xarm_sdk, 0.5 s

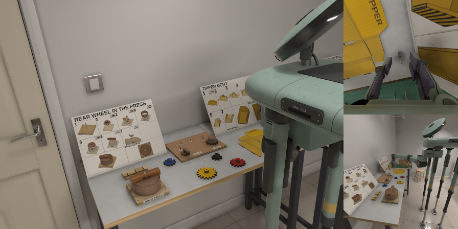R 760 -398 50, 0 0 -100, 98 -22 0, 44. Base. Camera -441 673 743, 86 -33 -38, -39 -92 -8
arm.set_servo_cartesian([760.1, -397.9, 50.3, 180.0, -0.2, 77.5])
arm.set_gripper_position(310)
base.move(0.0, 0.0, 0.0)

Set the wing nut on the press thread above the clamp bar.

arm.set_servo_cartesian([759.3, -398.5, 45.0, 180.0, -0.2, 86.3])
arm.set_gripper_position(225)
base.move(-0.1, 0.1, 0.0)
